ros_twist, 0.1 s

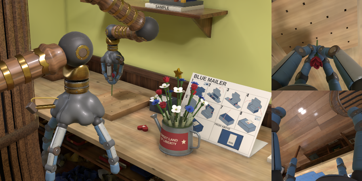R 497 -232 327, 0 0 -100, 0 100 0, 195, tips 0 -110 179, 109 0 179, 0 109 179, -109 0 179. L -65 799 145, 0 -2 -100, 23 -97 2, 0, tips 0 9 179, 9 0 180, 0 -10 180, -11 0 179. Camera 1037 -911 816, -46 82 -34, 87 49 2

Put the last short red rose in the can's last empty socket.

right_twist: {linear: {x: 0.000, y: 0.000, z: 0.000}, angular: {x: 0.00, y: 0.00, z: 0.00}}
right_gripper: {position: 0.195}
right_thumb: {thumb_x: 0.000, thumb_y: 0.000, thumb_z: 0.000}
right_index: {index_x: 0.000, index_y: 0.000, index_z: 0.000}
right_middle: {middle_x: 0.000, middle_y: 0.000, middle_z: 0.000}
right_ring: {ring_x: 0.000, ring_y: 0.000, ring_z: 0.000}
left_twist: {linear: {x: 0.067, y: -0.046, z: 0.136}, angular: {x: -0.07, y: 0.06, z: 0.08}}
left_gripper: {position: 0.000}
left_thumb: {thumb_x: 0.000, thumb_y: 0.000, thumb_z: 0.000}
left_index: {index_x: 0.000, index_y: 0.000, index_z: 0.000}
left_middle: {middle_x: 0.000, middle_y: 0.000, middle_z: 0.000}
left_ring: {ring_x: 0.000, ring_y: 0.000, ring_z: 0.000}
